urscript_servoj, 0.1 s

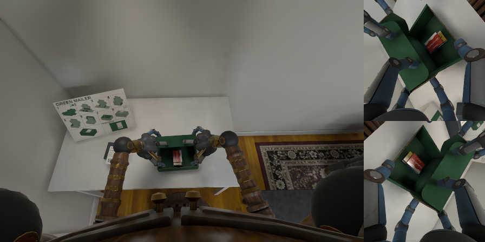R joints -27 -21 16 112 31 -69 9, 460 -90 195, 28 47 -84, 96 -9 27, 147, tips 0 -108 179, 50 10 182, -5 59 179, -36 1 179. L joints -15 -21 8 113 29 -71 6, 460 98 196, 29 -46 -84, -96 -12 -27, 143, tips 0 108 179, 34 0 179, 0 -55 179, -36 -1 179. Torso joints 714. Base. Camera 98 -4 1140, 48 -3 -88, -6 -100 0
servoj([-0.4731, -0.3730, 0.2756, 1.9622, 0.5376, -1.2095, 0.1623]) # right
rq_move(63) # right
set_thumb([0.000, -0.108, 0.179]) # right
set_index([0.050, 0.010, 0.182]) # right
set_middle([-0.005, 0.059, 0.179]) # right
set_ring([-0.036, 0.001, 0.179]) # right
servoj([-0.2597, -0.3651, 0.1468, 1.9691, 0.5140, -1.2463, 0.1047]) # left
rq_move(68) # left
set_thumb([0.000, 0.108, 0.179]) # left
set_index([0.034, 0.000, 0.179]) # left
set_middle([0.000, -0.055, 0.179]) # left
set_ring([-0.036, -0.001, 0.179]) # left
set_torso([0.714])
set_base([0.000, 0.000, 0.0000])

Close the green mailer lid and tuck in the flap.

servoj([-0.4770, -0.4218, 0.2619, 1.9528, 0.5858, -1.1304, 0.0965]) # right
rq_move(71) # right
set_thumb([0.000, -0.109, 0.179]) # right
set_index([0.046, 0.009, 0.182]) # right
set_middle([0.000, 0.052, 0.179]) # right
set_ring([-0.033, -0.002, 0.179]) # right
servoj([-0.2643, -0.4173, 0.1449, 1.9647, 0.5620, -1.1709, 0.0281]) # left
rq_move(74) # left
set_thumb([0.000, 0.108, 0.178]) # left
set_middle([0.001, -0.050, 0.178]) # left
set_ring([-0.033, 0.002, 0.179]) # left
set_base([0.000, 0.000, 0.0002])
